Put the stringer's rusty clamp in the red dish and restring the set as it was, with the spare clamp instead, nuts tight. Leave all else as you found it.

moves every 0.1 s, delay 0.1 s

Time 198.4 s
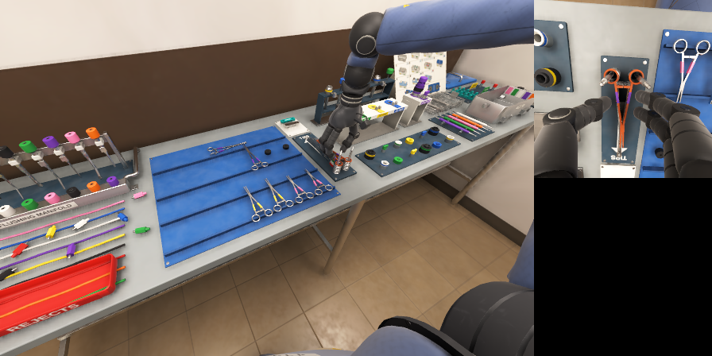C544 R562617404500600500410500455038t500469676i515529678m485529678e646503341 E486544

R500506498
hold
hold
hold
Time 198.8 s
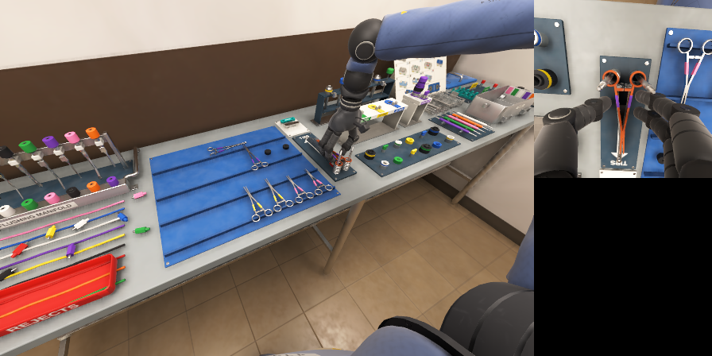C544 R562620403500600500410500455038t500469676i515529678m485529678e646505341 E486544

Rt500504500i500495500m500495500
hold
Rt500504500i500495500m500495500
Rt500504500i500495500m500495500
Rt500504500i500495500m500495500
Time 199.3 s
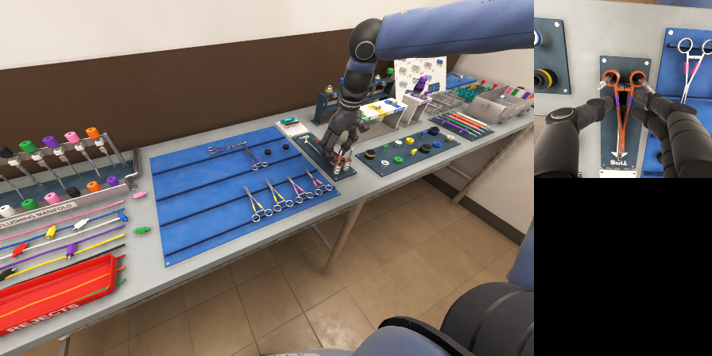C544 R562619404500600500410500455030t500473676i515525678m485525678e646505341 E486544

Rt500504500i500499500m500495500
Rt500504500i500501500m500495500
Rt500499500m500495500
Rm500495500
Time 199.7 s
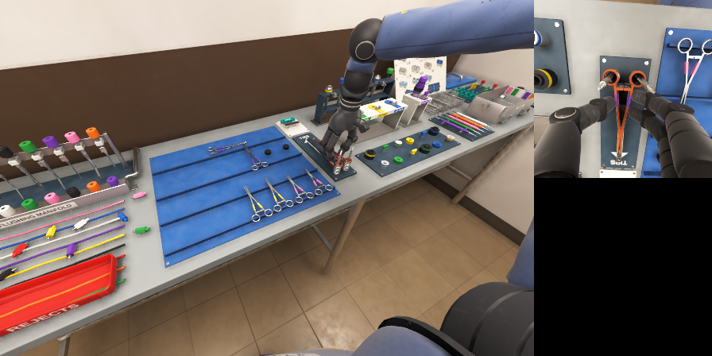C544 R562619404500600500410500456022t500477677i515523678m485519678e646505341 E486544

Rt500503499i500496499m500498499
Rt500509497i500493498m500497498
Rt500512496i500491497m500495497
R499495499i500493498
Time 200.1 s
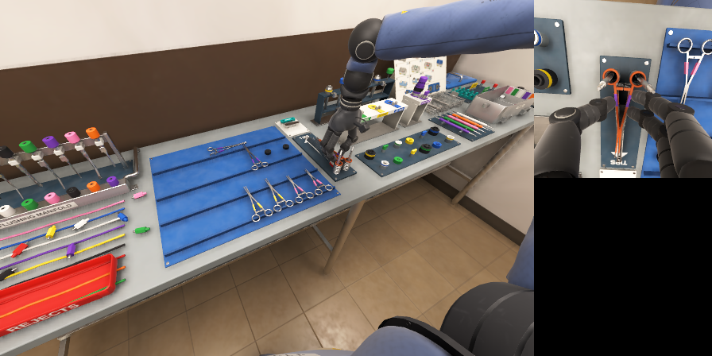C544 R562619404500600500410500455020t500477676i515522678m485517678e646505341 E486544

R499489499t500509497
R499480499i500493498e499492497
R499471498e499488495
R499465498e499488494
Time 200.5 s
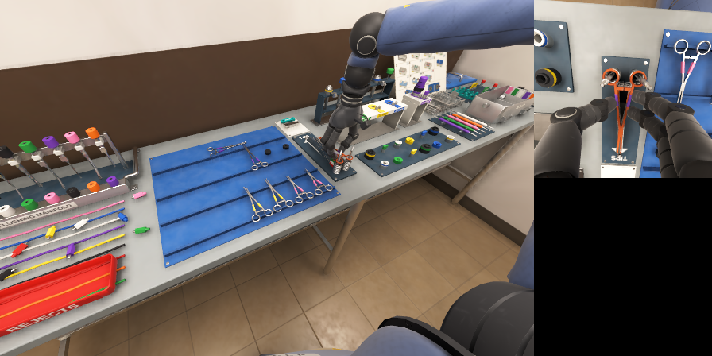C545 R562614404500600500410500456019t500479676i515522678m485517677e646501339 E486544

R499464499e498488494
R495466497500499499500e496487496
R489471492499497499500e494487499
R478481486499494500500e491489502
